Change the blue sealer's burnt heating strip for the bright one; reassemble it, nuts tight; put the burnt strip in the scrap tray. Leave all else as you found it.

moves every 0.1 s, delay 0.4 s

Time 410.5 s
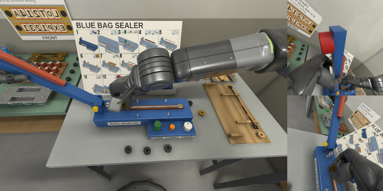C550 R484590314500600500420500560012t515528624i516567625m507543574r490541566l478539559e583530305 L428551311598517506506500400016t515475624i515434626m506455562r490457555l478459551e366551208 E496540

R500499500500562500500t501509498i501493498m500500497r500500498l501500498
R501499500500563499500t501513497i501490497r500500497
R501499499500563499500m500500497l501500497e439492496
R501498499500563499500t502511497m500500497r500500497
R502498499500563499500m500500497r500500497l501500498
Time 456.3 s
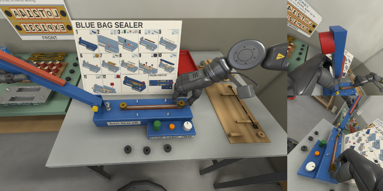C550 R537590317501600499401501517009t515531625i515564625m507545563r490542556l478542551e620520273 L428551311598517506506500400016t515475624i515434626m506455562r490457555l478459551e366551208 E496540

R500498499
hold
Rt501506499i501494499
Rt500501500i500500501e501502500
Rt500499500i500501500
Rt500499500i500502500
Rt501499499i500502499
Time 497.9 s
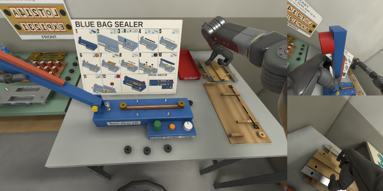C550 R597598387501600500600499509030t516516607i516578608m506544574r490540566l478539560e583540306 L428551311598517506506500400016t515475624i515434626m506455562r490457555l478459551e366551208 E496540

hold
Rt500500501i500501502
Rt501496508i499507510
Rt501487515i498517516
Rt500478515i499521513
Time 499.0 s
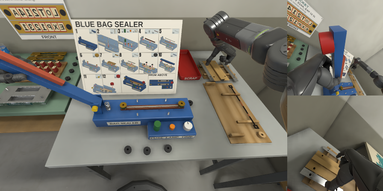C550 R597597387501600500600499509063t517494624i514601624m506544574r490540566l478539560e583540306 L428551311598517506506500400016t515475624i515434626m506455562r490457555l478459551e366551207 E496540

R501500499t499511502i500489502
R502501499t500514501i500489501
R502501499t500511500i500488500
R502501499i500489500
Ri500488500
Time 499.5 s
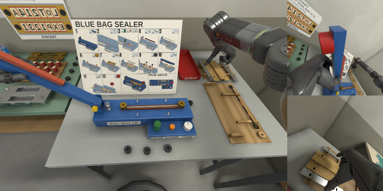C550 R597597387501600500600499509070t515489623i515605624m506544574r490540566l478539560e583540306 L428551311598517506506500400016t515475624i515434626m506455562r490457555l478459551e366551207 E496540

R502501498t500502498i500488500
Rt500507499i500488500
R502500499t500511500i500488500
R501500499t500512500i500490500
R501501499t500511500i500495500
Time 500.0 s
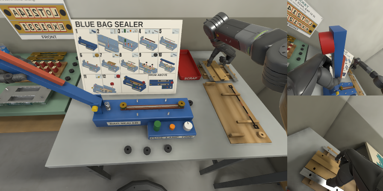C550 R597598388501600500600499509044t515504625i515583625m506544574r490540566l478539560e583540306 L428551311598517506506500400016t515475624i515434626m506455562r490457555l478459551e366551207 E496540

R502501499t500510500i500497500
R502501499t500502500
Rt500502500i500493499m500500499r500500499l501500499
R502501499t500501500i500499500m500500501r499500500l501500500
Rt500505500m500500501
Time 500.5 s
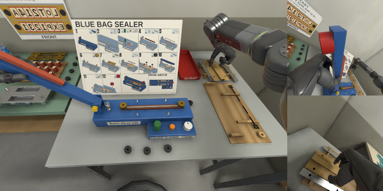C550 R598599387501600500600499509022t515519624i515569626m506544574r490540566l478539560e583541306 L428551311598517506506500400016t515475624i515434626m506455562r490457555l478459551e366551208 E496540

R502501498t500505499i500498499m500500501
R501501498t500510498i501490498m500500497r500501498l500500498
Rt500501500i500501500m500500499r501500500l500500501
R502501499l500500501
Rm500500502r500500501l500500501
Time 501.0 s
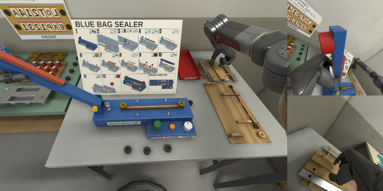C550 R598600388501600500600499509017t515523624i515566625m506544575r490540566l479539559e583541306 L428551311598517506506500400016t515475624i515434626m506455562r490457555l478459551e366551208 E496540

R502501499m500500501
hold
R502501499
R501502499
R501505499
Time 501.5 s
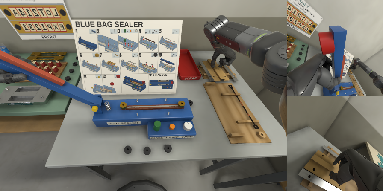C550 R599601387501600500600499509014t515526624i515566625m506544574r490540566l479539560e584542306 L428551311598517506506500400016t515475624i515434626m506455562r490457555l478459551e366551207 E496540

R500506499
R501506499
R501504499
hold
hold
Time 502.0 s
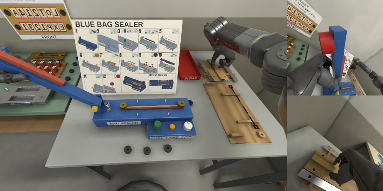C550 R599602388501600500600499509014t515526624i515567625m506544574r490540566l478539560e584542306 L428551311598517506506500400016t515475624i515434626m506455562r490457555l478459551e366551208 E496540

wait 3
R501500498
hold
hold
R501500499
Ri499501500
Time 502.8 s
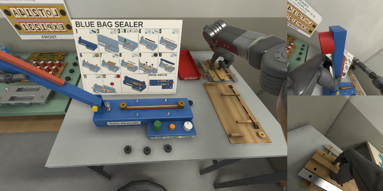C550 R599604388501600500600499509014t515526624i515567625m506544574r490540566l478539560e584543307 L428551311598517506506500400016t515475624i515434626m506455562r490457555l478459551e366551208 E496540

Rt500505500i500496500
hold
Ri500496500
Rt499504500i500496500
Rt499504500i500495500
Rt500502499i500498499
R501501499t501508497i502492497m500500498r500500498l501500498
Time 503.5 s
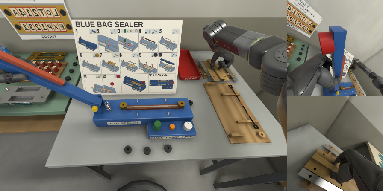C550 R599604388501600500600499509009t516529624i515564625m506544574r490540566l478539560e584543307 L428551311598517506506500400016t515475624i515434626m506455562r490457555l478459551e366551208 E496540

Rt501515495i502486495m500500497r500500497
Rt502517495i503484495m500500497l501500497
Ri502485495m500500497r500500497
Rm500500497r500500497l501500497
Rm500500497
Rm500500497r500500497l500500498
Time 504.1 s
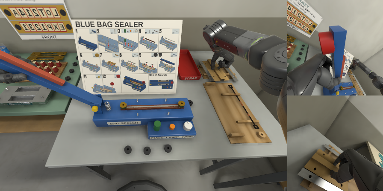C550 R599604388501600500600499509006t515531624i516561625m507544572r490540563l479539558e584543307 L428551311598517506506500400016t515475624i515434626m506455562r490457555l478459551e366551208 E496540

Rm500500497l500500498
hold
Rm500500497r500501498l500501498
hold
R501495499m500500497r500501498
R501487499
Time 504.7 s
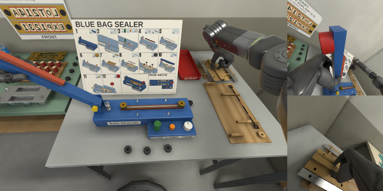C550 R599604388501600500600499509006t515532624i515561625m507544566r490540559l479539553e584543307 L428551311598517506506500400016t515475624i515434626m506455562r490457555l478459551e366551208 E496540

R501474499501502501500m500501498r500501499l500501499
R501463498501506501500
R499458493500511500500
R495458486500515500500r499501499l500501499
R491468475500517500500
R486483462500517500500
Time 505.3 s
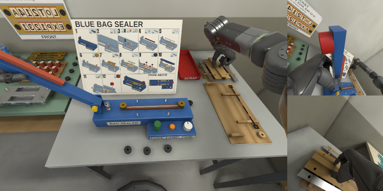C550 R599599387500600500600500508006t516532624i515561625m507544563r490541557l478541552e584541306 L428551311598517506506500400016t515475624i515434626m506455562r490457555l478459551e366551207 E496540

R484496454500517500500
R482499452500517500500e526484484
R478500454499517501500
R475500454499517501500
R473501456499517501500e508489491
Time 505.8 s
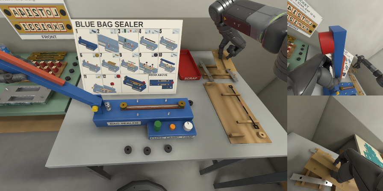C550 R594582375501600501598500480006t516532624i515561625m507545562r490542556l478542551e589529302 L428551311598517506506500400016t515475624i515434626m506455562r490457555l478459551e366551207 E496540

R472501458499517501500e504488493
R469500460499517501500e501491496
R467500461499517501500e500493497
R464500463499517501500e495490498
R463501466499517501500e488486500
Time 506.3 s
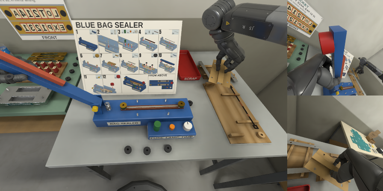C550 R582582352501600501587500451006t516532624i515561625m507545562r490542556l478542551e596523296 L428551311598517506506500400016t515475624i515434626m506455562r490457555l478459551e366551208 E496540

R460500469499518501500e485487502
R458500472499518501500e486492503
R456500474500518501500e484496506
R456501477500517501500e482497507
R454500480499517501500e478497508
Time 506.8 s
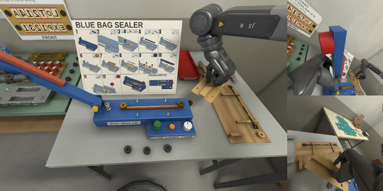C550 R566583336501600501571500430006t516532624i515561625m507545562r490542556l478542551e594518295 L428551311598517506506500400016t515475624i515434626m506455562r490457555l478459551e366551208 E496540

R453501482499517501500
R452501484500517501500
R451500487500517501500
R451500489500518501500
R454500492500517502500
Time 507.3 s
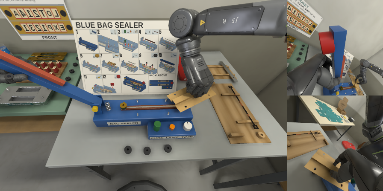C550 R544583323501600501547500412006t516532624i515561625m507545562r490542556l478542551e585515298 L428551311598517506506500400016t515475624i515434626m506455562r490457555l478459551e366551208 E496540

R461503494500515502500
R472508496500512501500
R485511497500508501500
R495510498
R500507499
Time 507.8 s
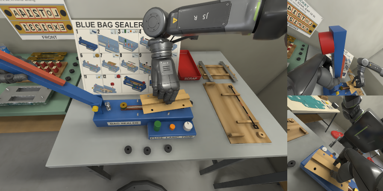C550 R517583316501600500515500401006t516532624i515561625m507545562r490542556l478542551e571516302 L428551311598517506506500400016t515475624i515434626m506455562r490457555l478459551e366551208 E496540

hold
hold
hold
hold
hold
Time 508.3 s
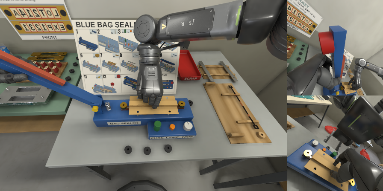C550 R511588315501600500506500400006t516532624i515561625m507545562r490542556l478542551e569518303 L428551311598517506506500400016t515475624i515434626m506455562r490457555l478459551e366551208 E496540

hold
hold
R500500498
R500502498501499499500
R500502498
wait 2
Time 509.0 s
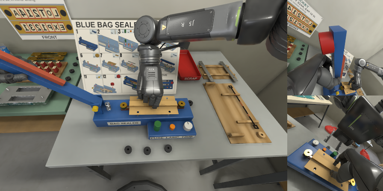C550 R511588315500600500506500400006t516532624i515561625m507545562r490542556l478542551e569518303 L428551311598517506506500400016t515475624i515434626m506455562r490457555l478459551e366551208 E496540

R501499499
hold
hold
hold
R501500499
hold
